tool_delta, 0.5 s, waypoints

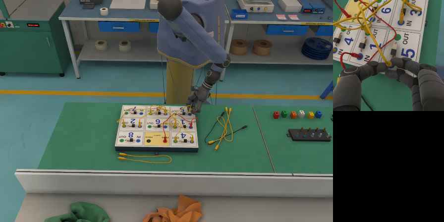R 168 1119 1193, -44 87 -23, -18 17 97, 0, tips 0 -11 159, 15 13 162, -15 3 156. Base. Camera 1194, 1 68 73, 100 -2 0

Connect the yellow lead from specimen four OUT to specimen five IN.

R499500503t500507497i500483490m500500500 B500500500
